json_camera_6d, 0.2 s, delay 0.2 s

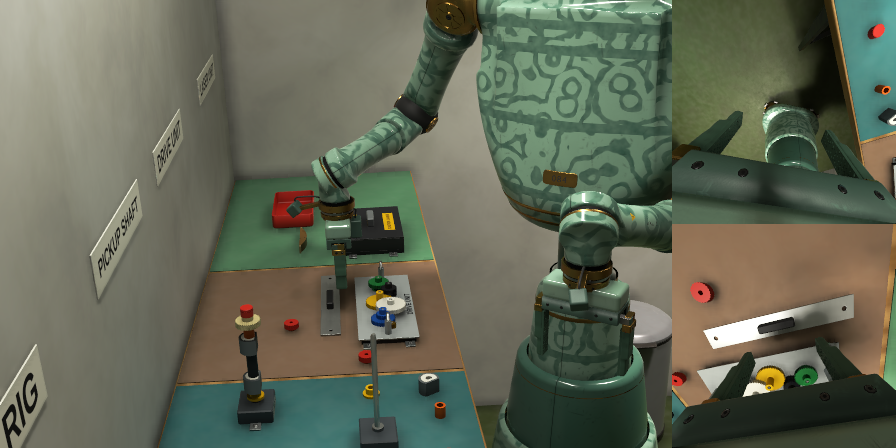R 11 95 1736, 6 93 37, 0 -37 93, 84. L 360 192 1291, 6 92 38, -82 -17 54, 110. Base. Camera 808, -6 -92 -38
{"right": {"position": [0.011, 0.095, 1.736], "rotation": [-0.998, 0.061, 0.022, -0.002, -0.369, 0.929], "gripper": 0.084}, "left": {"position": [0.360, 0.192, 1.291], "rotation": [-0.567, 0.340, -0.750, -0.822, -0.171, 0.543], "gripper": 0.110}, "base": [0.000, 0.000, 0.000]}

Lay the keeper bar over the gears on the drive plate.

{"right": {"position": [-0.015, 0.110, 1.733], "rotation": [-0.998, 0.059, 0.020, -0.003, -0.367, 0.930], "gripper": 0.084}, "left": {"position": [0.360, 0.192, 1.291], "rotation": [-0.567, 0.340, -0.751, -0.822, -0.171, 0.543], "gripper": 0.110}, "base": [0.000, 0.000, 0.000]}
